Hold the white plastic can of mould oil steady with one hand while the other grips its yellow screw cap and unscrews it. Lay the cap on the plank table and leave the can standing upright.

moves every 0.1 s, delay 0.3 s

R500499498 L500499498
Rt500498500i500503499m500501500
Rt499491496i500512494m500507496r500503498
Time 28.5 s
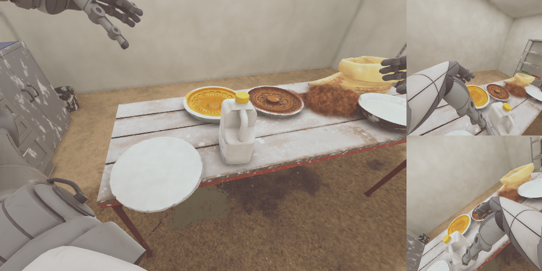C543 R599540333421546540547505588104t509490633i525612635m507613635r489613631e648579234 L463523356574565518505522403104t509510633i525388635m506387635r489387631e379568319

Rt498481490i500520488m500514491r500512493
Rt498477486i500524482m500522485r500520487
Rt498480486i500518484m500520484r500521485
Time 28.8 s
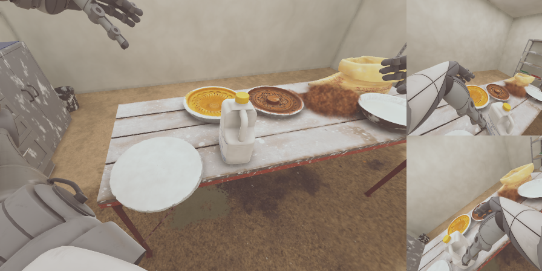C543 R599539333421546540547505588104t508487632i525616634m507615635r489614631e648579234 L463523356574565518505522403104t509510633i525388635m506387635r489387631e379568319

Ri500511488m500512489r500518484
Ri500505493m500509491
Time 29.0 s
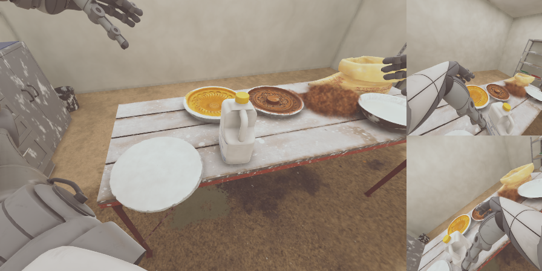C543 R599539333421546540547505588104t507472624i525631625m507627627r489624625e648579234 L463523356574565518505522403104t509510633i525388635m506387635r489387631e379568319

Rt500498498m500505495r500506494
hold
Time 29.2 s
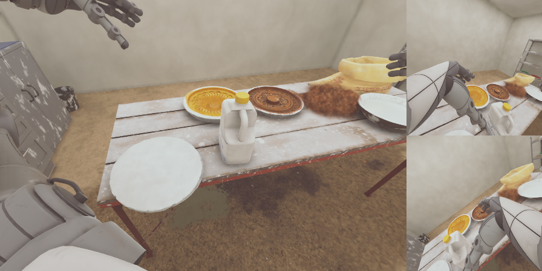C543 R599539333421546540547505588104t506462616i525640615m507638617r489637614e648579234 L463523356574565518505522403104t509510633i525388635m506387635r489387631e379568319

Ri500501500
Lr499511501
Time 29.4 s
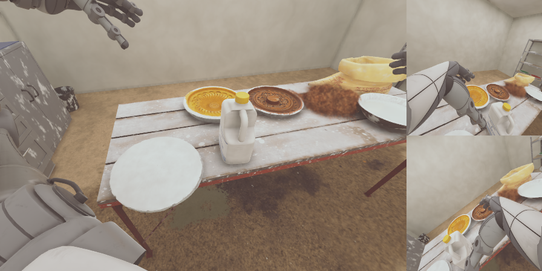C543 R599539333421546540547505588104t506461615i525642612m507642613r488642609e648579234 L463523356574565518505522403104t509510633i525388635m506387635r489387631e379568319

Lr499545493
Li501500500r500563468
Lr501553444
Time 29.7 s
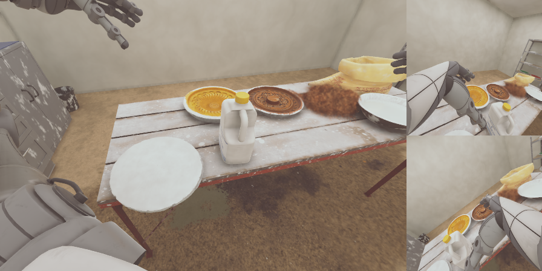C543 R599540333421546540547505588104t506461615i525643612m507643612r488643609e648579234 L463523356574565518505522403104t509510633i525388635m506387635r489387631e379568319

Lr502524450
Lr501505473
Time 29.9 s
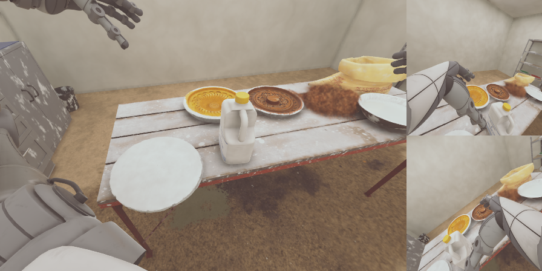C543 R599540333421546540547505588104t506461615i525643612m507643612r488643609e648579234 L463523356574565518505522403104t509510633i525388635m506387635r487418629e379568319

Lr500500492
Lt500499500i500502500m500501500r500500497
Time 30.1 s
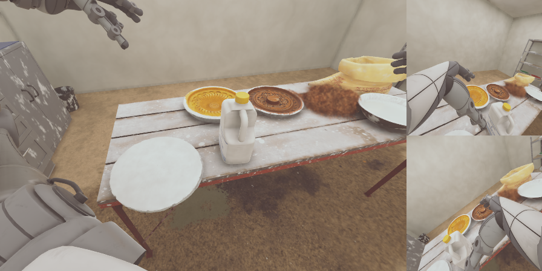C543 R599540333421546540547505588104t506461615i525643612m507643612r488643609e648579234 L463523356574565518505522403104t509510633i526388635m506387635r489456588e379568319

R495505500500502500500 L506502501500502501500
R488513501500505500500i500499501m500499501r500499500 L515506504501504504500t500498501
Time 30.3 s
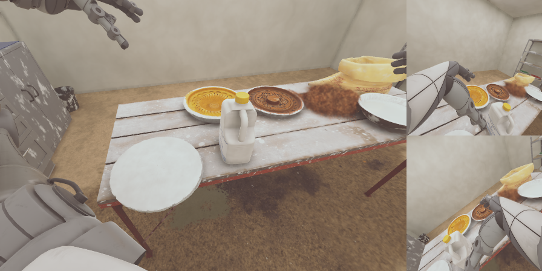C543 R599540333421546540547505588104t506461615i525643612m507643612r488643609e648579234 L463523356574565518505522403104t509510633i526388635m506387635r489457573e379568319

R479523502500509499500 L526510507501507507500t500498501i500501501
R470531503500513499500 L535512509501510508500i500502500
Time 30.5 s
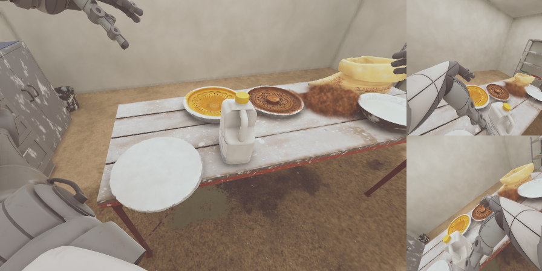C543 R599540333421546540548505588104t506461615i525643612m507643612r488643609e648579234 L464523356574565518504522403104t509509633i526389635m506388635r489456572e379568319

R465535503500514499500e494512507 L539513511501511509500t501497500i500503500m500504500
R463535502500513499500i500499500r500501500e491514514 L541514512501511509500t500496501i500503501m500503501
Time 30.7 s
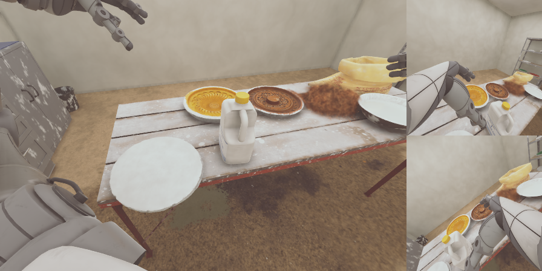C543 R596544334423546544552505585104t506461615i525642612m507642612r488643609e648581233 L468525357572568515499523403104t509509633i526390635m506388635r489456571e379565320

R463534502500513499500m500500501r500500501e488514520 L542514512501511508500t500488502i500504500m500507500r500500497
R463533502500513499500e484515527 L543513511501511508500t500499500i500495499m500502500r501500500e506443496
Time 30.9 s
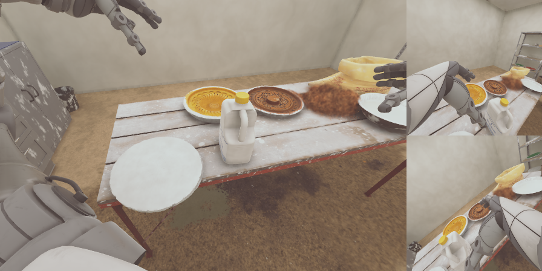C543 R589551335429547552561505579104t506461615i525642613m507642613r488642609e647583234 L476528360568573510490523403101t509507634i526392636m506388635r489457571e380559321

R469528501500511499500e483514527 L536511510501509507500t500500499i500498499m500504500r500500501e506438491
R477520500500508499500 L523507508501505504500t500503498i500499498e510465500
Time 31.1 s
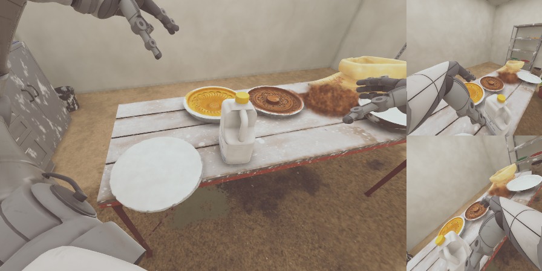C543 R581559336435547559569504573104t506461615i525641613m507642613r488643609e644587238 L485532362563578504480522404095t510505634i526395637m506391636r489456571e381550322

R482516500499506499500 L518505506501504503500t500500499i500500499m500502500e517500521
R483515501499506499500 L518505506501505503500e522519533
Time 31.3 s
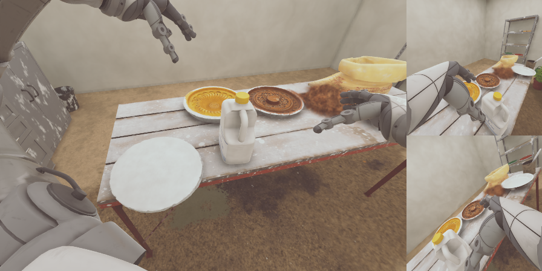C543 R573567337441547565575504566104t506461615i525641613m507642614r488642609e640590243 L494536365557582499471520407091t510500635i526393637m506394636r489457570e382535319

R481518502500507499500t500501500i500499501m500499500r500499501 L522507506501506504500t500498500i500501499m500502499
R473526502500510499500t500503502m500498501 L531511508501508506500t500495501i500502501m500502500
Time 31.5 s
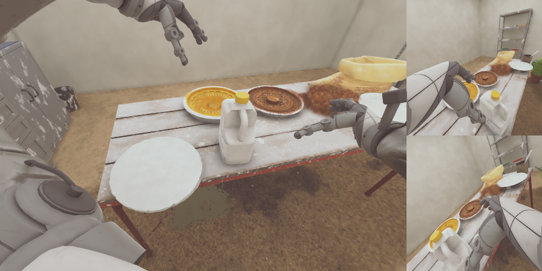C543 R568571337445548568579503561104t506461615i525641613m507642614r488642610e637592248 L498537367554584498467519408090t510502634i525395637m506396636r489456571e385534324

R467532503499512500500t500501500i500501499m500499500e470511534 L538513509501509508500t500488501i500506501m500505500r500500498
R466532504499512500500t500499499i500500501e482473540 L538514509501510509500t500499500i500502500m500502500r501500500
